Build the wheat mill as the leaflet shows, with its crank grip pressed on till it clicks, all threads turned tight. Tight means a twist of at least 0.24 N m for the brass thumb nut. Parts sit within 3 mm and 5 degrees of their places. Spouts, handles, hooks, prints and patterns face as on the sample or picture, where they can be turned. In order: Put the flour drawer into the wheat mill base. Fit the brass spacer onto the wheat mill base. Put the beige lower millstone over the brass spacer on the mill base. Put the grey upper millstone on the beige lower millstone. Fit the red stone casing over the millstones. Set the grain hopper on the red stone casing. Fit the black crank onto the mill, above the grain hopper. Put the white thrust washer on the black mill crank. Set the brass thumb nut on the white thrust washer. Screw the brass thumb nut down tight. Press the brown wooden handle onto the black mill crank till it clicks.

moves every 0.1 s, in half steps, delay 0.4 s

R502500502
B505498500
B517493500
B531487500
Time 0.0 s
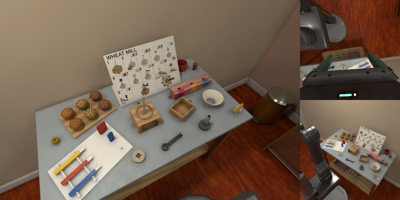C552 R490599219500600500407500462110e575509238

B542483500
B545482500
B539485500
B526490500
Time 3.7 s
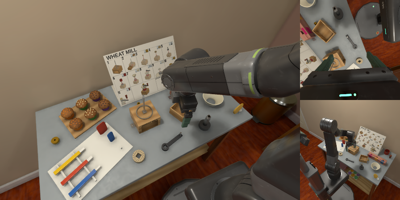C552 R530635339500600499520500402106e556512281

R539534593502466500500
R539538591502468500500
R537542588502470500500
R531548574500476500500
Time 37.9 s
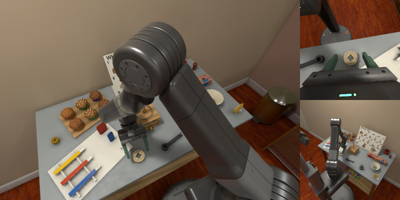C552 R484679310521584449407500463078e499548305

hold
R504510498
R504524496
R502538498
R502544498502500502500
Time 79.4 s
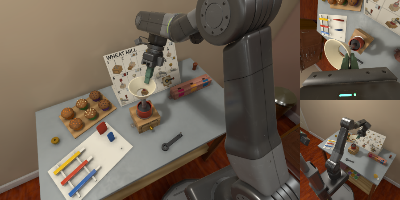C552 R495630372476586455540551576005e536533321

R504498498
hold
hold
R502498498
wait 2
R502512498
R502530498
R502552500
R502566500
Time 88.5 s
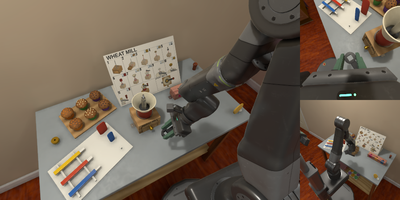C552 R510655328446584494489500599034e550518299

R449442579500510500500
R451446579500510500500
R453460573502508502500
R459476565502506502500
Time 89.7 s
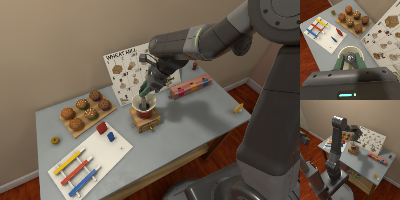C552 R488635362445584502503500600034e545519300

R500506498
R500508498
R502508498
R502510498
R502510498
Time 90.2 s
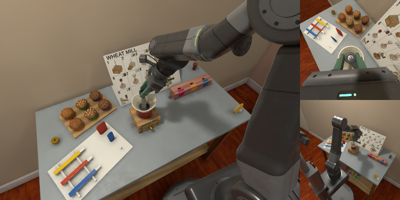C552 R488636362445584502503500600034e545519300

R502508498
R502508498
R502508498
R502508498
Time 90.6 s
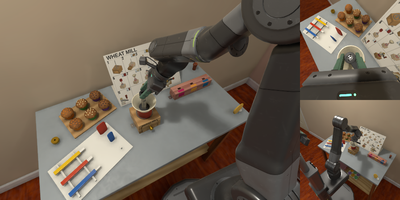C552 R488639362445584501503500600034e544520302

R502510498
R502510498
R502508498
R502508498
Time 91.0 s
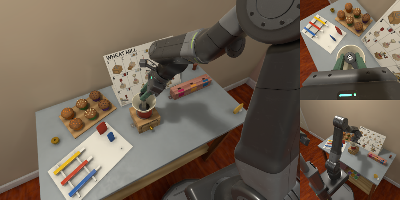C552 R488641362445584502503500600034e543521303

R502508498
R502510500
R502510498
R502508498500500500515
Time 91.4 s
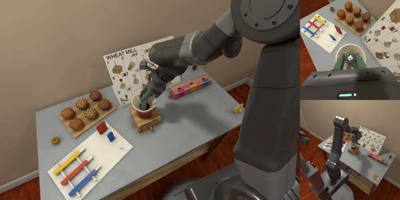C552 R488643362445584502503500600034e542522305

hold
hold
hold
hold
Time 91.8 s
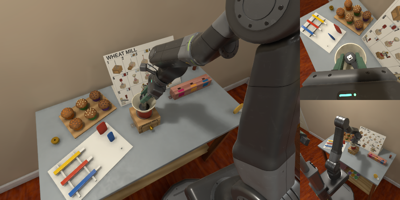C552 R488646362445584501503500600034e542523306

hold
hold
hold
R510484498
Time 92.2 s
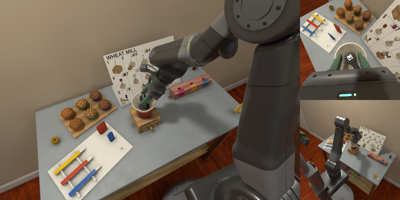C552 R488646362445584502503500600049e541523307

R522468498
R542450495500498500500
R562440493500494500500
R584452487500492500500
R600474483500490500500
R606494479500490500500
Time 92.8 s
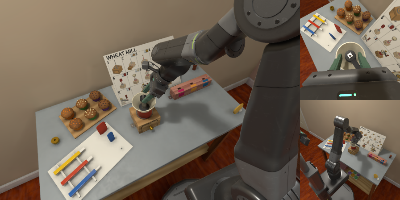C552 R495638362445584501501500600049e546520302

R608508479500488498500
R608518483500486498500
R608522487500486500500
R610524495500486500500
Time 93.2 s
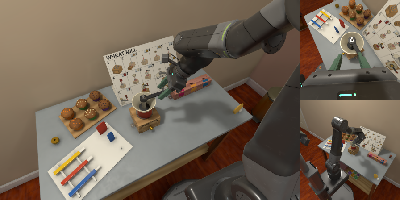C552 R514633359445583498495500600049e557516296

R610526503500486498500
R608528509500486498500
R606528513500484498500
R606526519500484498500
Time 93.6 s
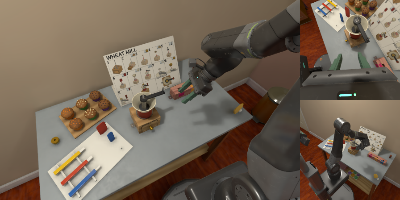C552 R537637356445583492485499599049e565516300

R606526521500484498500
R604528523500484500500
R602528527500484500500
R604526529500486498500
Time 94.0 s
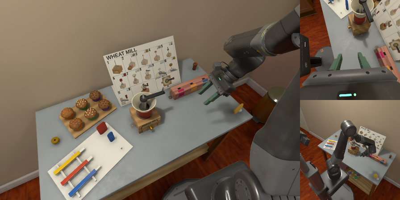C552 R564643360447584486473499596049e574521311

R602526529500486498500
R602526527500486498500
R600528527500486498500
R598534527500488498500
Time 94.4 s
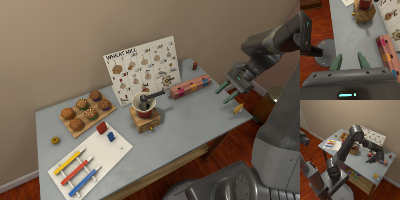C552 R584649365449584480463500593049e585529322

R592544527500488500500
R580562523500488500500
R564578517502490498500
R542584511502494498500
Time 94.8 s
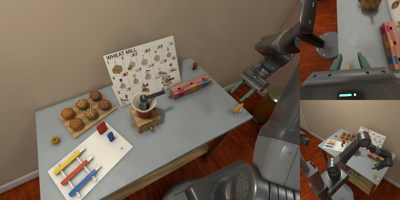C552 R607655372452584475454500589049e598540332

R522582506
R508564500500498498500
R502540498
R500520498
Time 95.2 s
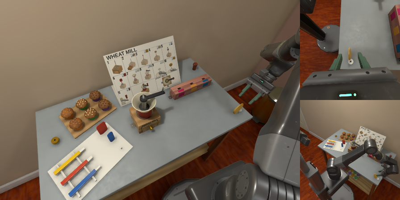C552 R622674376453584471447500585049e608555342

R498508498
R498502498
hold
hold
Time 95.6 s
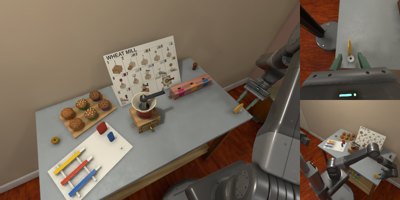C552 R623682376454584471446500584049e610562346

R500498498
hold
hold
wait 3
R498498496
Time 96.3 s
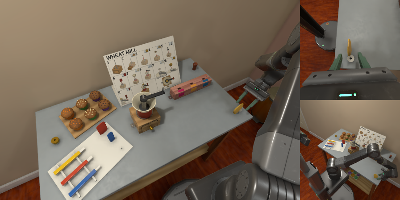C552 R623682376454584471447500585049e610563346

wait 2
R498498498
hold
R500504498
R500514498
R500526500
R500536500
R500538498
R500528498
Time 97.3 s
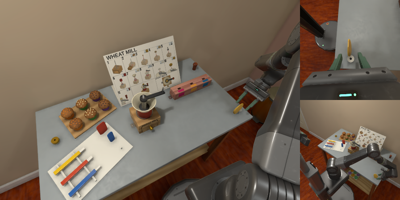C552 R623684376454584471447500585049e610564347

R500516498500500500460
R498504498500500500460
R498498498502500500460
R500498498502500500460
